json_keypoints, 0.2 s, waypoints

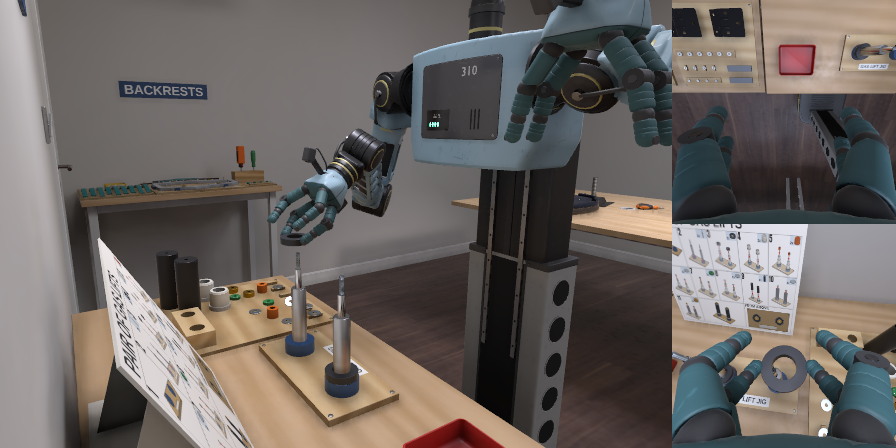R 422 -90 238, 79 11 -60, 14 -99 0, 65, tips 19 -41 131, 19 41 131, -19 32 131, -19 -32 132. L 321 372 412, 0 0 -100, 0 -100 0, 112, tips 19 66 131, 19 -66 131, -19 -66 131, -19 66 131. Base. Camera 758 632 416, -50 -84 -21, -86 51 0
{"right": {"points": [327.4, -103.8, 310.5, 416.0, -48.2, 238.0, 428.1, -132.4, 238.2], "thumb": [18.5, -40.7, 130.8], "index": [18.6, 40.5, 131.2], "middle": [-18.6, 31.7, 131.4], "ring": [-18.6, -31.7, 131.7]}, "left": {"points": [320.8, 371.9, 531.8, 320.4, 306.0, 411.8, 320.6, 437.7, 411.7], "thumb": [18.6, 66.1, 131.1], "index": [18.6, -66.1, 131.0], "middle": [-18.6, -66.1, 131.0], "ring": [-18.6, 66.1, 131.0]}, "base": [0.0, 0.0, 0.000]}

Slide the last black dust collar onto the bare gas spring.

{"right": {"points": [328.1, -88.6, 303.5, 414.5, -29.5, 230.9, 430.0, -113.5, 231.2], "thumb": [18.5, -40.9, 130.8], "index": [18.6, 40.6, 130.4], "middle": [-18.6, 15.2, 128.3], "ring": [-18.6, -15.7, 128.7]}, "left": {"points": [320.9, 371.9, 531.9, 320.5, 305.9, 412.0, 320.7, 437.6, 411.8]}, "base": [-0.1, -0.2, 0.000]}
